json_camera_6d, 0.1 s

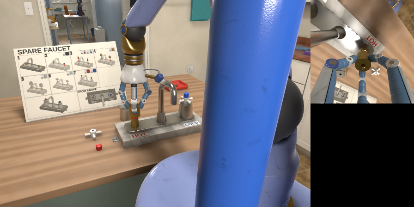R -70 9 796, -2 91 41, -84 21 -50, 32, tips 0 -22 146, 22 13 146, -21 12 147. Base. Camera 1290, -1 -91 -41
{"arm": {"position": [-0.070, 0.009, 0.796], "rotation": [0.546, 0.357, -0.758, -0.838, 0.211, -0.504], "gripper": 0.032, "thumb": [0.000, -0.022, 0.146], "index": [0.022, 0.013, 0.146], "middle": [-0.021, 0.012, 0.147]}, "base": [0.000, 0.000, 0.000]}

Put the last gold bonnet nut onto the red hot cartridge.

{"arm": {"position": [-0.070, 0.014, 0.798], "rotation": [0.546, 0.357, -0.758, -0.837, 0.211, -0.504], "gripper": 0.017, "thumb": [0.000, -0.011, 0.141], "index": [0.005, 0.005, 0.138], "middle": [-0.004, 0.002, 0.139]}, "base": [0.000, 0.000, 0.000]}
